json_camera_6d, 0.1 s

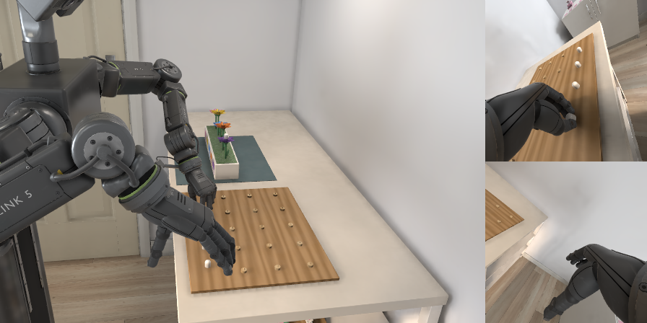R -72 134 593, -4 90 42, 100 0 9, 81, tips 13 -10 103, 18 89 104, 3 90 105, -11 90 102, -24 88 86. L -118 138 1197, -4 90 43, -71 -32 62, 8, tips 12 -28 105, 20 -48 105, 6 -50 106, -8 -34 53, -18 -33 48. Base. Camera 661, 4 -91 -42
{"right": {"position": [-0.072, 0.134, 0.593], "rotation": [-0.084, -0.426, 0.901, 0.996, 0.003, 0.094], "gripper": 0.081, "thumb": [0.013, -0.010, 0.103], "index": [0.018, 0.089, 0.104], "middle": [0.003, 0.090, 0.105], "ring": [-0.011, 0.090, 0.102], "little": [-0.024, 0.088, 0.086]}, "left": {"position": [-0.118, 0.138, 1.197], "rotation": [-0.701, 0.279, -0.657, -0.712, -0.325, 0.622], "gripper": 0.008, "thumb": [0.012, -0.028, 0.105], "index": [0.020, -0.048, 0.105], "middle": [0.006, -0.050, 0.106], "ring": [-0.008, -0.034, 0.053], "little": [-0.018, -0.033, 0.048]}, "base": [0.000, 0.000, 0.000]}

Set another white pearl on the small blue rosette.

{"right": {"position": [-0.072, 0.134, 0.593], "rotation": [-0.084, -0.426, 0.901, 0.996, 0.002, 0.094], "gripper": 0.081, "thumb": [0.013, -0.010, 0.103], "index": [0.018, 0.089, 0.104], "middle": [0.003, 0.090, 0.105], "ring": [-0.011, 0.090, 0.102], "little": [-0.024, 0.088, 0.086]}, "left": {"position": [-0.116, 0.107, 1.203], "rotation": [-0.688, 0.284, -0.667, -0.724, -0.321, 0.610], "gripper": 0.000, "thumb": [0.013, -0.032, 0.104], "index": [0.020, -0.046, 0.105], "middle": [0.006, -0.047, 0.105], "ring": [-0.008, -0.034, 0.054], "little": [-0.018, -0.033, 0.048]}, "base": [0.000, 0.000, 0.000]}
